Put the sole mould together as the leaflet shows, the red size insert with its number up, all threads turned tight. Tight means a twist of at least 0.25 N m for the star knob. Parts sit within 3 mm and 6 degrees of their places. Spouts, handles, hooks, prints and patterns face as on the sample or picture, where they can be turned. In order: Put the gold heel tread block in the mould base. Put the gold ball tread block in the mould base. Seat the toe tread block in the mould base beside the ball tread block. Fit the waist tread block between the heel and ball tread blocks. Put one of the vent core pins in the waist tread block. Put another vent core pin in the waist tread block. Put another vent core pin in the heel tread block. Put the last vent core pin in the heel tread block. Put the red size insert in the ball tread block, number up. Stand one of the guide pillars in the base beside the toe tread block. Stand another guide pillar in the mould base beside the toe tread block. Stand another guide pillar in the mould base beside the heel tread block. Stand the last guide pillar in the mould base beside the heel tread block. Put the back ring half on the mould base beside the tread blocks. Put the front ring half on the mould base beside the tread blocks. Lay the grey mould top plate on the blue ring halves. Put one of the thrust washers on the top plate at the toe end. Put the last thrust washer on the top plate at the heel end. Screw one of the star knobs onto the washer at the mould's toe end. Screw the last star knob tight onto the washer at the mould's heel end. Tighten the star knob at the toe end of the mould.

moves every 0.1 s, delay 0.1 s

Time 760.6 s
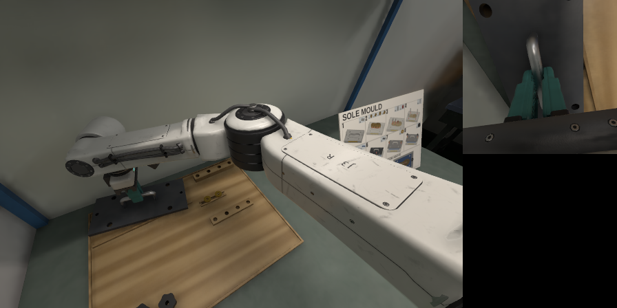C542 R430621331500600500532500405012e513548311 E465542

R503483499e504489504
R513475498e517484511
R525470495e531483518
R538472493e544486521
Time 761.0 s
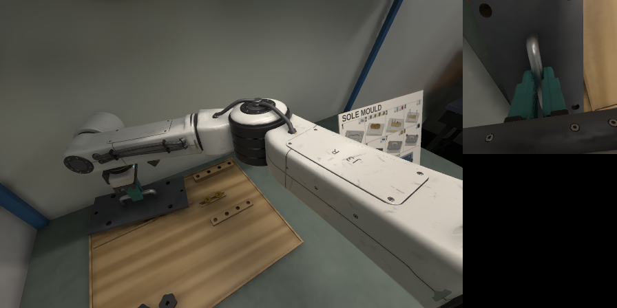C542 R433617330500600500532500405012e516545314 E465542

R546474491e550487520
R550477490e553487517
R552480489e552488513
R552482489e552488510
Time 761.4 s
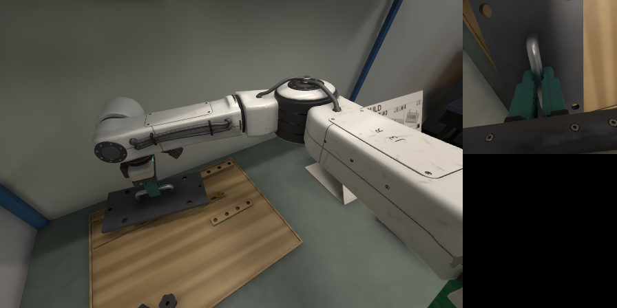C542 R451607326500600500532500405012e537540322 E465542

R552483490e551489506
R553485491e552491503
R553483493e551488500
R554488493e553491496
